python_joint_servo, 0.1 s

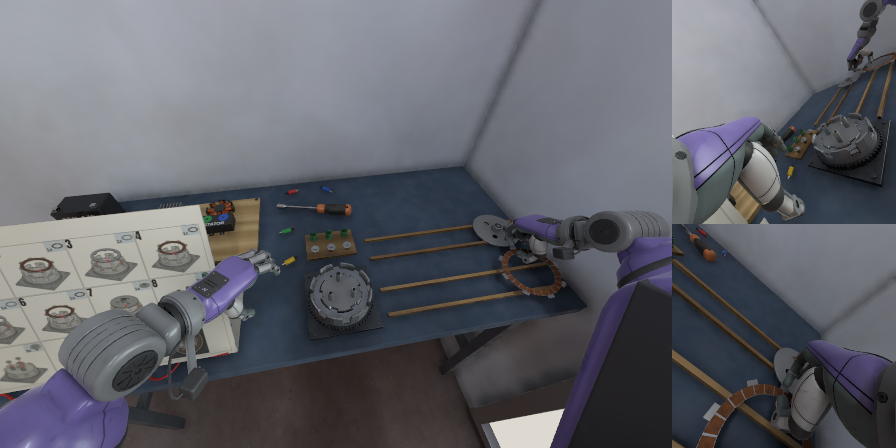R joints -7 53 28 96 59 -53 -10, 374 -537 45, 1 -8 -100, 100 -5 1, 7, tips 18 31 107, 18 60 108, 6 45 63, -10 42 56. L joints 16 36 -23 136 33 -54 2, 383 59 113, 28 -26 -92, -67 63 -39, 70, tips 15 -4 125, 21 -89 125, 4 -89 125, -12 -90 122. Torso joints 488. Base. Camera 132 -20 539, 65 -17 -74, -25 -97 0
right.servo_j([-0.129, 0.929, 0.495, 1.680, 1.035, -0.929, -0.183])
right.gripper.move(0.007)
right.move_thumb(0.018, 0.031, 0.107)
right.move_index(0.018, 0.060, 0.108)
right.move_middle(0.006, 0.045, 0.063)
right.move_ring(-0.010, 0.042, 0.056)
left.servo_j([0.287, 0.633, -0.404, 2.373, 0.583, -0.936, 0.034])
left.gripper.move(0.070)
left.move_thumb(0.015, -0.004, 0.125)
left.move_index(0.021, -0.089, 0.125)
left.move_middle(0.004, -0.089, 0.125)
left.move_ring(-0.012, -0.090, 0.122)
torso.move(0.488)
base.move(0.000, 0.000, 0.000)

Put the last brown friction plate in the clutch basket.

right.servo_j([-0.153, 0.914, 0.531, 1.807, 1.008, -0.986, -0.081])
right.gripper.move(0.000)
right.move_thumb(0.018, 0.035, 0.104)
right.move_index(0.019, 0.055, 0.105)
left.move_thumb(0.015, -0.005, 0.125)
left.move_index(0.021, -0.090, 0.125)
left.move_middle(0.004, -0.090, 0.125)
